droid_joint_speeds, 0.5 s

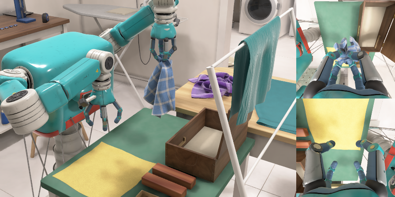R joints 92 55 -58 125 106 -99 -42, 345 -149 155, -1 -1 -100, -69 72 0, 69, tips 0 -42 123, 41 0 123, 0 41 123, -41 0 123. L joints 127 38 -78 71 -58 106 109, 452 62 334, -1 1 -100, 72 70 0, 8, tips 0 10 122, 8 0 122, 0 -11 122, -9 0 122. Torso joints 313. Base. Camera 1025 -934 737, -48 76 -44, 85 53 -1

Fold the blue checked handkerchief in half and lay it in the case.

[0.00, 0.00, 0.00, 0.00, 0.00, 0.00, 0.00, 0.45, 0.000, 0.000, 0.000, 0.000, 0.000, 0.000, 0.000, 0.000, 0.000, 0.000, 0.000, 0.000, 0.00, 0.00, 0.00, 0.00, 0.00, 0.00, 0.00, 1.00, 0.000, 0.000, 0.000, 0.000, 0.000, 0.000, 0.000, 0.000, 0.000, 0.000, 0.000, 0.000, 0.000, 0.000, 0.000, 0.000]
